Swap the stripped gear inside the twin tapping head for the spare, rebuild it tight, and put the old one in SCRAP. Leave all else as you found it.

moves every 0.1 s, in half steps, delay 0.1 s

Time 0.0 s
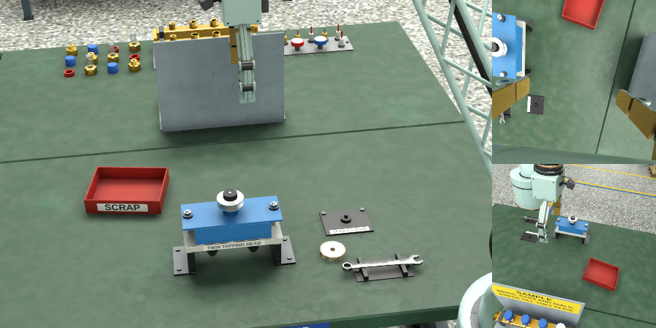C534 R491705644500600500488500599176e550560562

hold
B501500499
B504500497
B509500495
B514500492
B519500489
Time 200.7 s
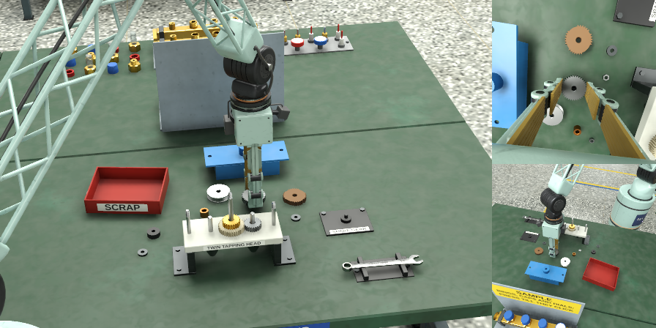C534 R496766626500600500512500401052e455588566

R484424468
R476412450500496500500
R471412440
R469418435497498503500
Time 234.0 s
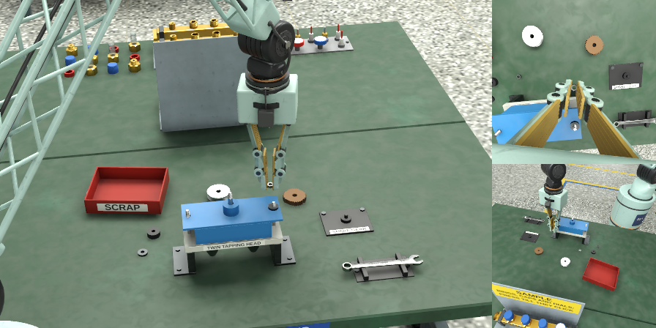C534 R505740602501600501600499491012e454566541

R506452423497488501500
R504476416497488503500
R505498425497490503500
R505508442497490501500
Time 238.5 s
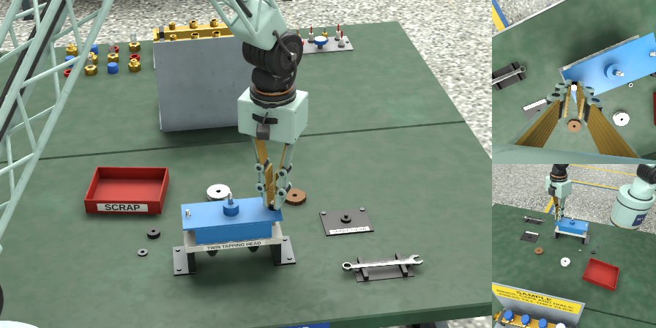C534 R507739582500600500413500549012e456561531

R500498500500508500500
hold
hold
R500498500500500500511
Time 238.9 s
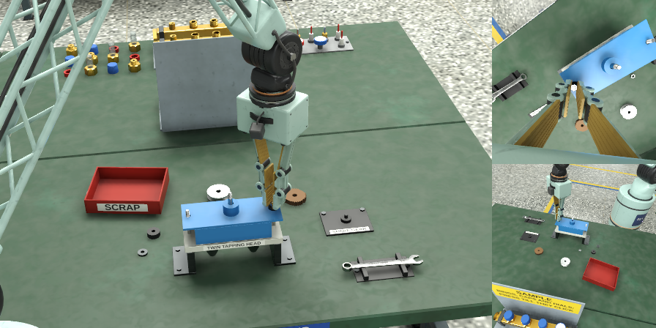C534 R507739582500600500416500554012e456561531

hold
hold
hold
R500500500500496500500
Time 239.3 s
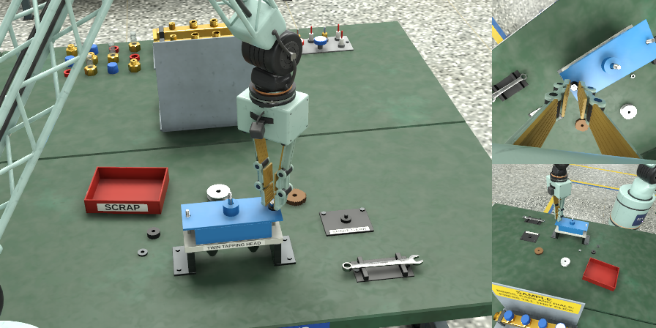C534 R507739582500600500416500554023e456561531

R500500500500468500500
R500500500500436500500
R500500500500422500500
R500500500500418500500
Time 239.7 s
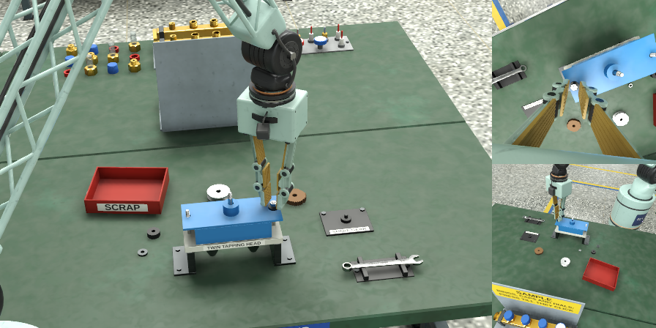C534 R507739582500600500403500525023e456561531

R500500500500418500500
R500502500500420500500
R500502500500420500500
R500500500500420500500
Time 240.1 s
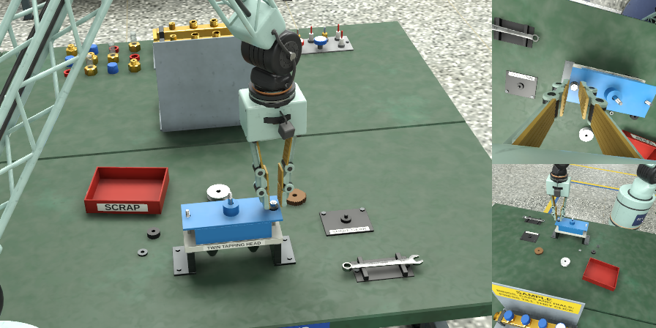C534 R507739582500600500406500465023e456561531

R500500500500418500500
R500500500500420500500
R500500500500420500500
R500500500500420500500
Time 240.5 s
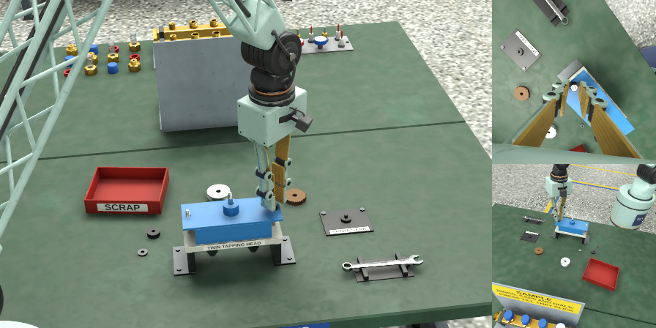C534 R507739582500600500444500417023e456561531

R500500500500420500500
R500502500500418500500
R500500500500420500500
R500500500500420500500
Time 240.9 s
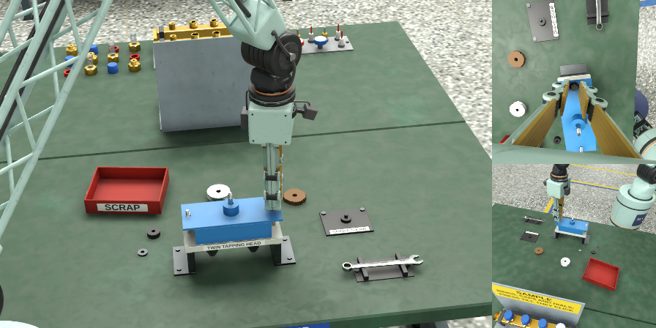C534 R507739582500600500503500400023e456561531

R500500500500420500500
R500500500498420499500
R500500500498420499500
R500500500500420500500
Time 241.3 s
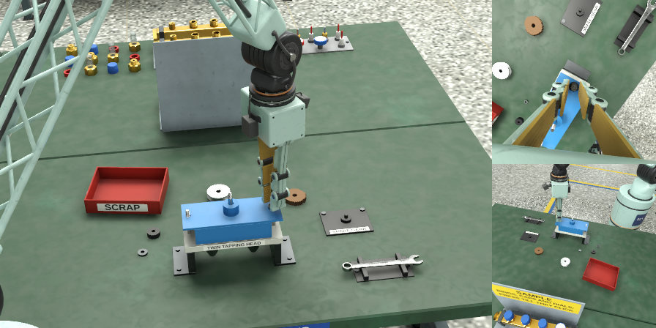C534 R507739582500600500560500420023e456561531

R500502500500420500500
R500502500500420500500
R500500500500420500500
R501500498500420500500
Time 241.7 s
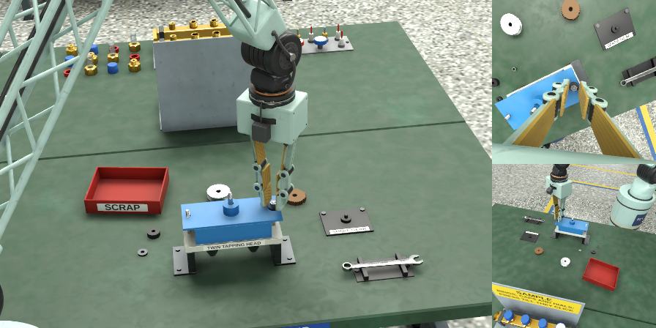C534 R507739582500600500595500469023e456561531

R500500500500418500500
R500500500500418500500
R500500500500420500500
R500500500500420500500
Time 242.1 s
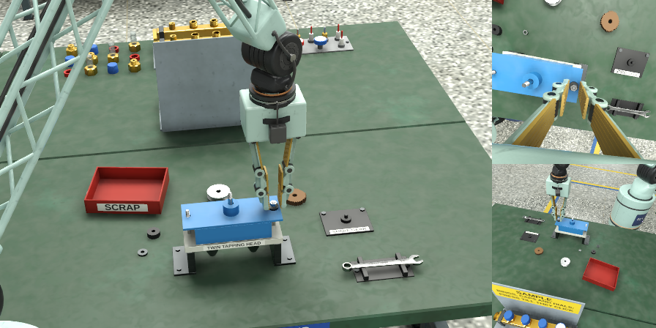C534 R507739582500600500595500531023e456561531

R500500500500420500500
R500500500500420500500
R500500500500420500500
R500502500500420500500
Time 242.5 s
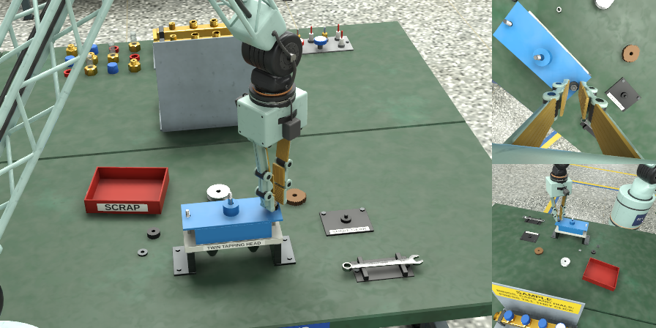C534 R507739582500600500560500580023e456561531

R500500500500422500500
R500500500500436500500
R500500500500454500500
R500500500500476500500
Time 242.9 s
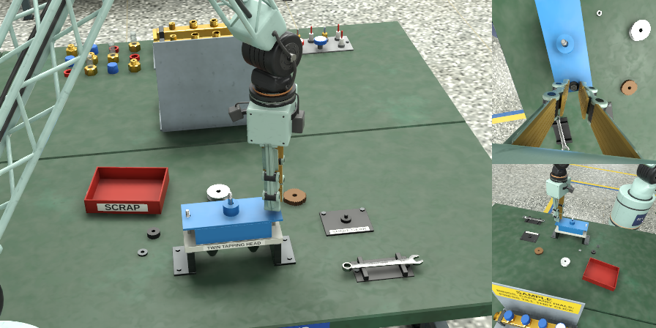C534 R507739582500600500511500599023e456561531

hold
R500500500
R500500500500502500477
hold
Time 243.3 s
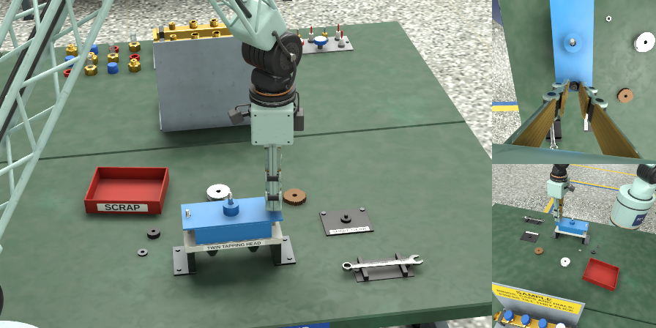C534 R507739582500600500505500600023e456561531

R500500500500500500500
hold
hold
hold
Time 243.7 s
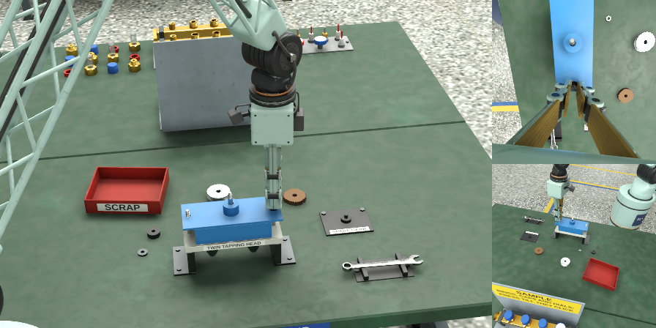C534 R507739582500600500505500600012e456561531

R500500500500504500500
R500500500500530500500
R500500500500562500500
R500500500500578500500
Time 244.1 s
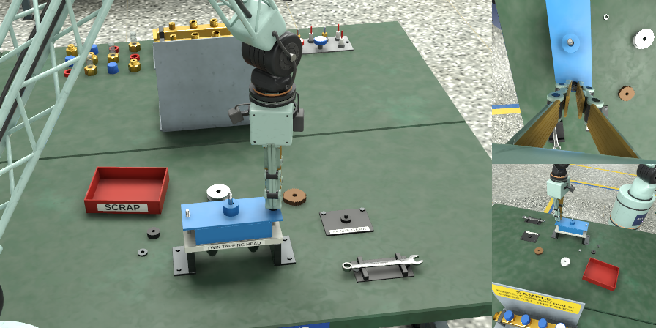C534 R507739582500600500521500598012e456561531

R500500500500580500500
R500500500500582500500
R500500500500580500500
R500500500500580500500
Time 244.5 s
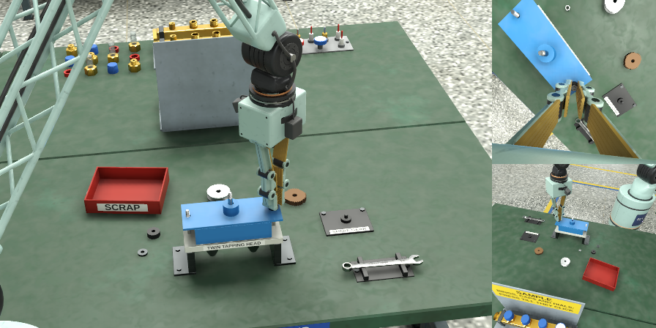C534 R507739582500600500574500567012e456561531

R500500500500580500500
R500500500500580500500
R500500500500580500500
R500500500500582500500
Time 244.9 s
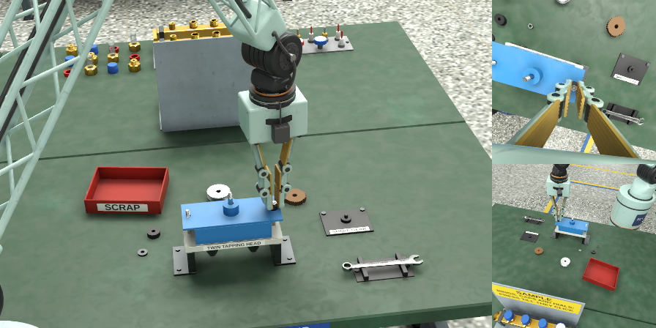C534 R507739582500600500599500513012e456561531

R500500500500582500500
R500500500500580500500
R500500500500580500500
R500500500500580500500
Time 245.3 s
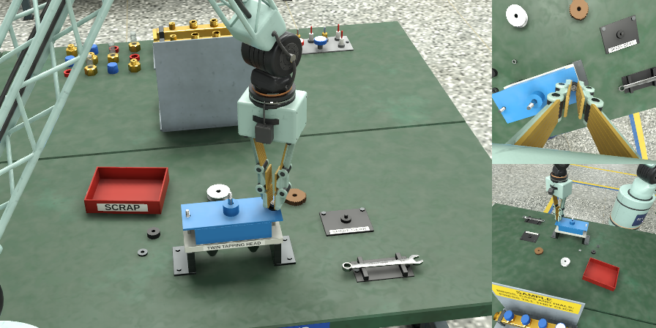C534 R507739582500600500588500453012e456561531

R500500500500580500500
R500500500500580500500
R500500500500582500500
R500500500500582500500
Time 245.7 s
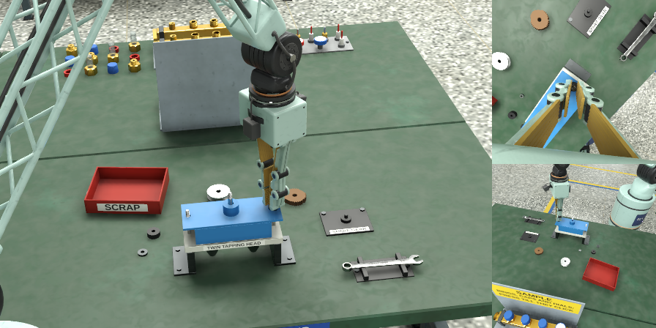C534 R507739582500600500544500410012e456561531

R500500500500580500500
R500500500500580500500
R500500500500580500500
R500500500500580500500
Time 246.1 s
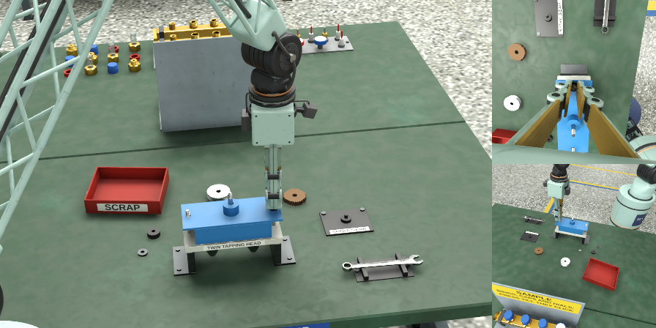C534 R507739582500600500484500401012e456561531

R500500500500580500500
R500500500500580500500
R500500500500580500500
R500500500500580500500
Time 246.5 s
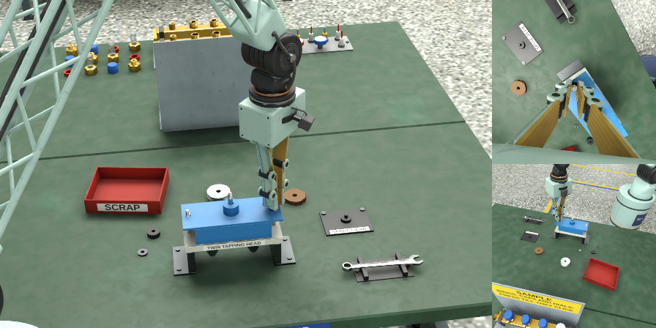C534 R507739582500600500430500429012e456561531

R500500500500580500500
R500500500500580500500
R500500500500580500500
R500500500500580500500
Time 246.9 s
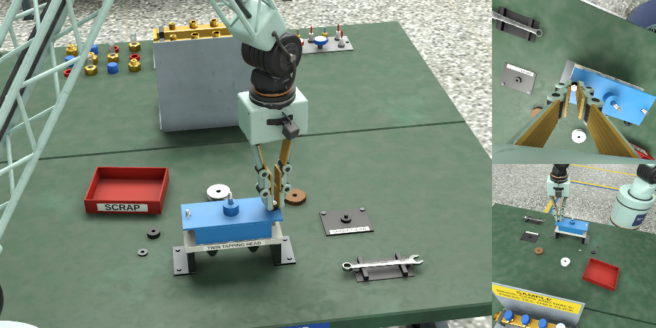C534 R507740582500600500402500482012e456561531

R500500500500582500500
R500500500500578500500
R500500500500564500500
R500500500500544500500
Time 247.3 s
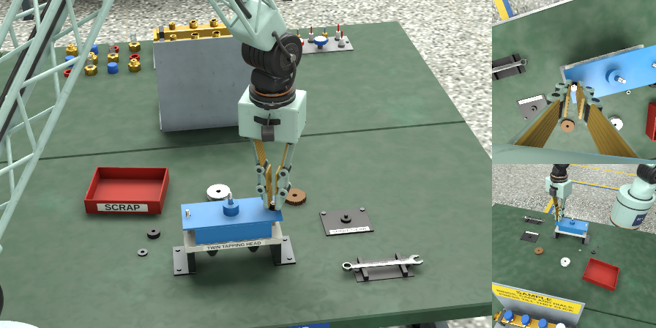C534 R507740582500600500409500541012e456561531

R500500500500524500500
hold
hold
R500500500500500500511
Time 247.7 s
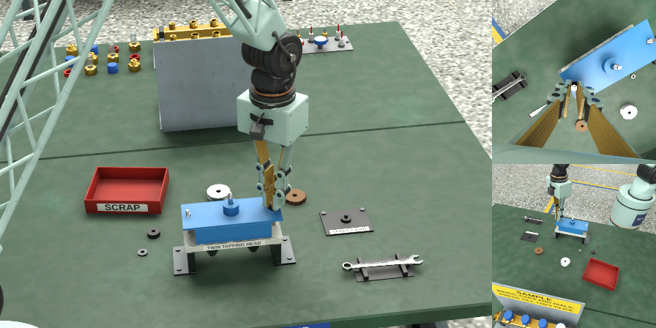C534 R507740582500600500416500554012e456561531

hold
hold
hold
R500500500500496500500
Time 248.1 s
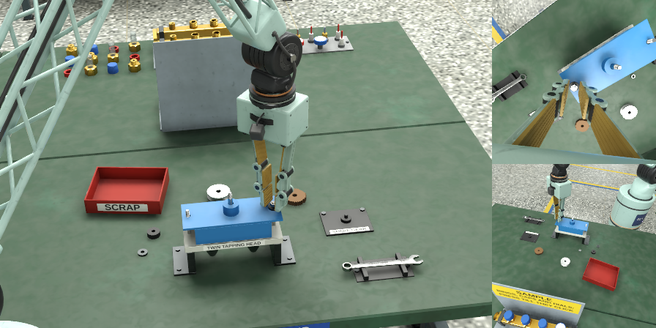C534 R507740582500600500416500555023e456561531

R500500500500468500500
R500500500500436500500
R500500500500422500500
R500500500500420500500
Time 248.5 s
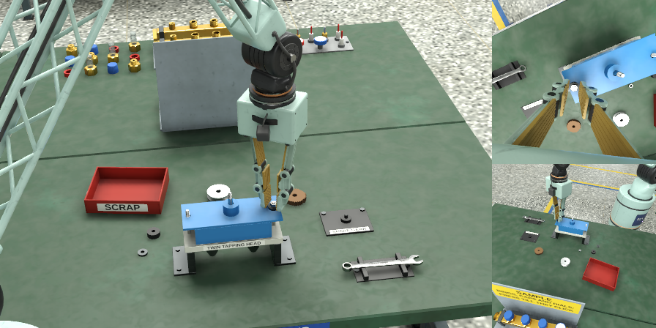C534 R507740582500600500403500525023e456561531

R500500500500420500500
R500500500500420500500
R500500500500418500500
R500500500500418500500
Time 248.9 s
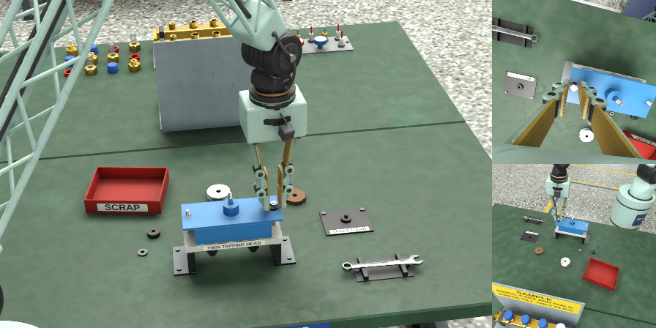C534 R507740582500600500406500465023e456561531

R500500500500420500500
R500500500500420500500
R500500500500420500500
R500500500500420500500
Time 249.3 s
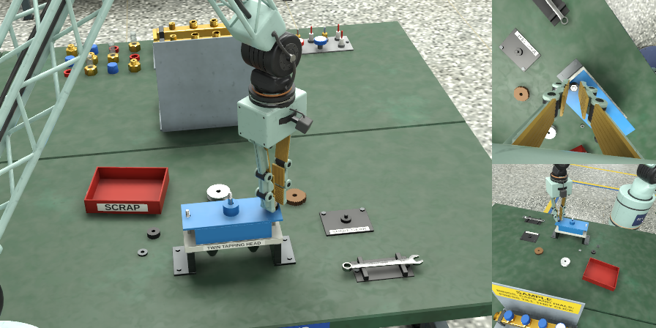C534 R507740582500600500445500417023e456561531

R500500500500420500500
R500500500500420500500
R500500500500420500500
R500500500500420500500
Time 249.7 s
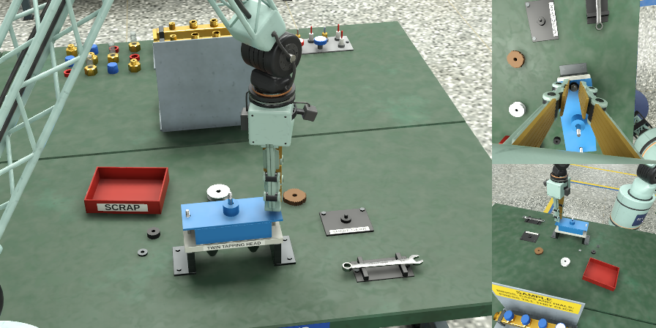C534 R507740582500600500502500400023e456561531

R500500500500418500500
R500500500500418500500
R500500500500420500500
R502500501500420500500
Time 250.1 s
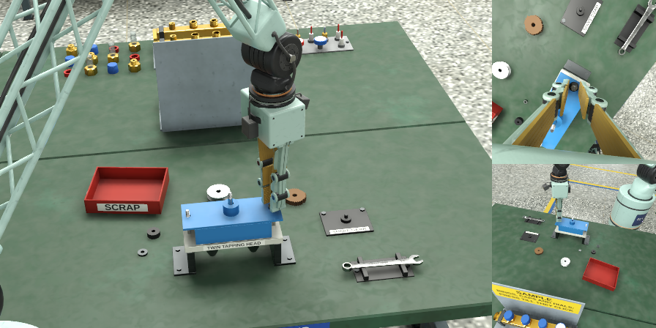C534 R507740582500600500560500420023e456561531

R502500501500420500500
R500500500500420500500
R498500499500420500500
R500500500500420500500
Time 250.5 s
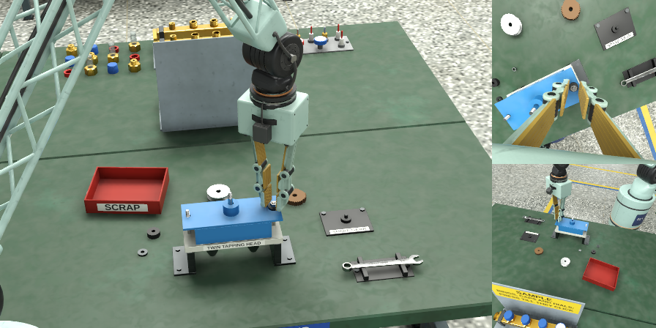C534 R507740582500600500595500470023e456561531

R500500500500420500500
R500500500500420500500
R500500500501420498500
R500500500501418498500
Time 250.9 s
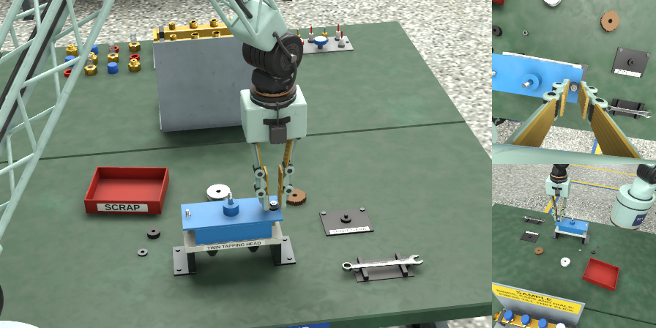C534 R507740582500600500595500530023e456561531

R500500500500420500500
R500500500500420500500
R500500500500420500500
R500500500500420500500
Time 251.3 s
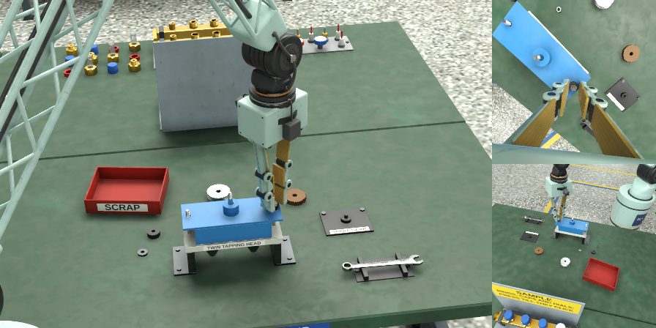C534 R507740582500600500560500580023e456561531

R500500500500422500500
R500500500500436500500
R500500500500456500500
R500502500500476500500
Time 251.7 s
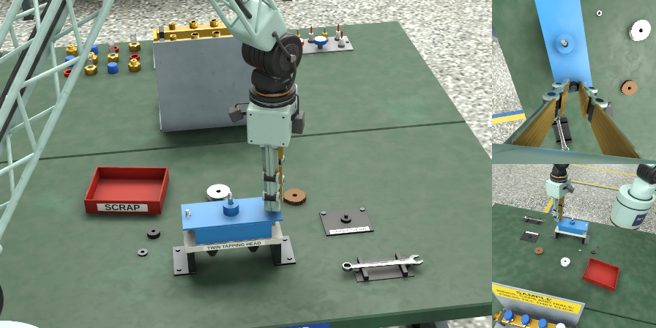C534 R507739582500600500511500599023e456561531

R500500500
hold
R500500500500500500477
hold
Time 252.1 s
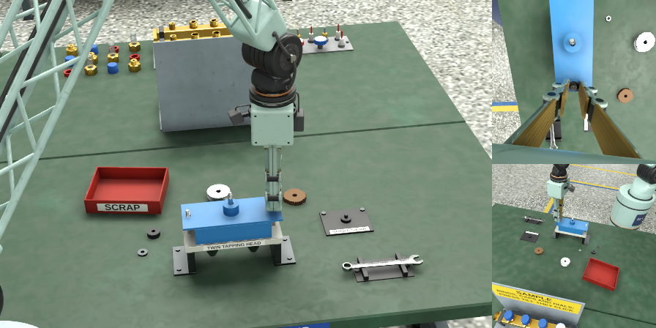C534 R507740582500600500505500600023e456561531

hold
hold
hold
hold
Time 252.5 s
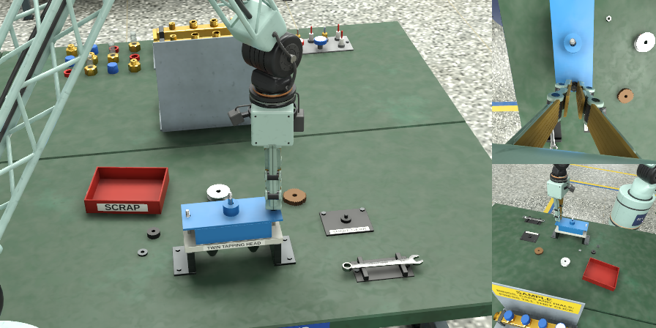C534 R507740582500600500504500600012e456561531

R500500500500504500500
R500500500500532500500
R500500500500564500500
R500500500500578500500
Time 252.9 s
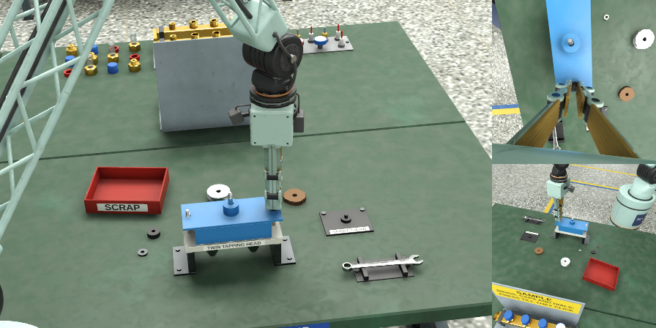C534 R507740582500600500521500598012e457561531

R500500500500580500500
R500500500500580500500
R500500500500580500500
R500500500500582500500
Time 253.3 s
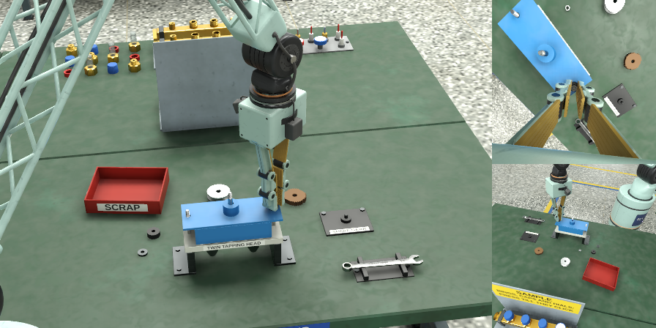C534 R507740582500600500574500568012e456561531

R500500500500582500500
R500500500500580500500
R500500500500580500500
R500500500500580500500
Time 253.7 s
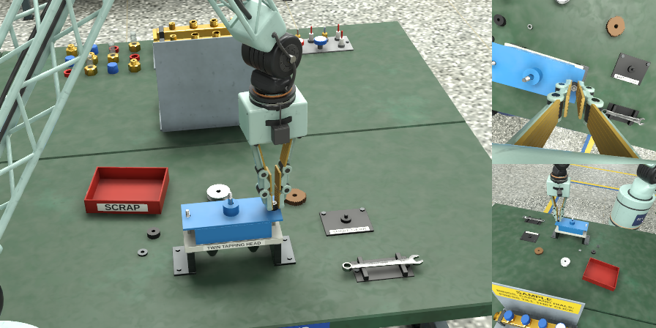C534 R507740582500600501599500512012e456561531

R500500500500580500500
R500500500500580500500
R500500500500580500500
R500500500500580500500
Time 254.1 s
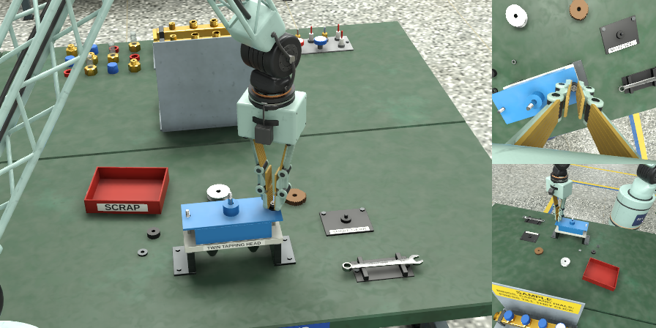C534 R507740582500600500588500453012e456561531

R500500500499580502500
R500500500500582500500
R500500500500582500500
R500500500500580500500
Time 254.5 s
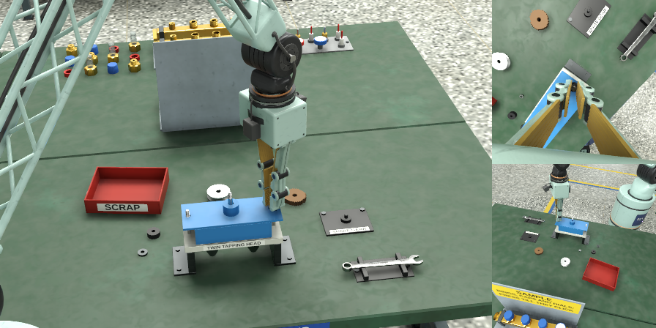C534 R507740582501600500544500410012e456561532

R500500500500580500500
R500500500500580500500
R500500500500580500500
R500500500500580500500
